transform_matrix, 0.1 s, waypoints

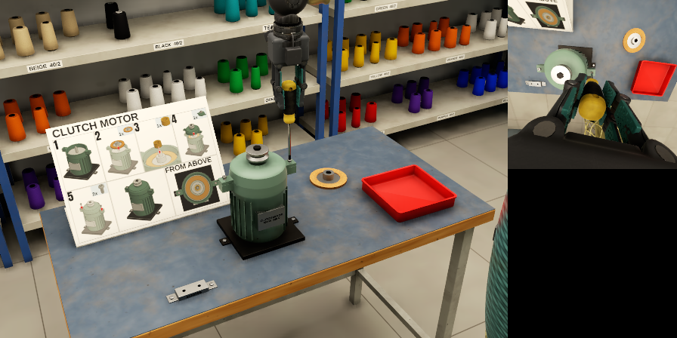R 736 -91 354, 0 -1 -100, -57 -82 1, 31. Base. Camera -16 837 882, 59 -63 -52, -74 -67 -3
matrix: 0.819 -0.574 -0.003 0.736 -0.574 -0.819 -0.012 -0.091 0.004 0.011 -1.000 0.354; gripper: 0.031
base: 0.000 0.000 0.000

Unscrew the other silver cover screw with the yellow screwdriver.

matrix: 0.990 -0.139 -0.005 0.737 -0.139 -0.990 -0.001 -0.090 -0.004 0.002 -1.000 0.352; gripper: 0.000
